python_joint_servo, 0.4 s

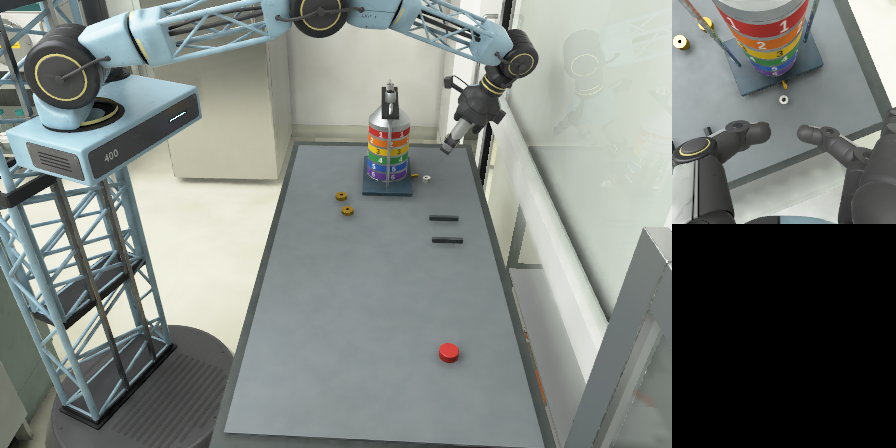R joints -33 73 6 40 9 88 -54, 699 539 126, -44 0 -90, 3 100 -1, 31, tips 0 -28 157, 30 125 157, 0 26 160, -30 125 157. Torso joints 653. Base. Camera 1009 -757 787, -36 74 -57, 90 43 -1
arm.servo_j([-0.578, 1.279, 0.112, 0.695, 0.159, 1.542, -0.937])
arm.gripper.move(0.031)
arm.move_thumb(0.000, -0.028, 0.157)
arm.move_index(0.030, 0.125, 0.157)
arm.move_middle(0.000, 0.026, 0.160)
arm.move_ring(-0.030, 0.125, 0.157)
torso.move(0.653)
base.move(0.000, 0.000, 0.000)

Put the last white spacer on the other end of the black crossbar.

arm.servo_j([-0.588, 1.287, 0.121, 0.855, 0.156, 1.367, -0.950])
arm.move_index(0.030, 0.124, 0.157)
arm.move_ring(-0.030, 0.124, 0.157)
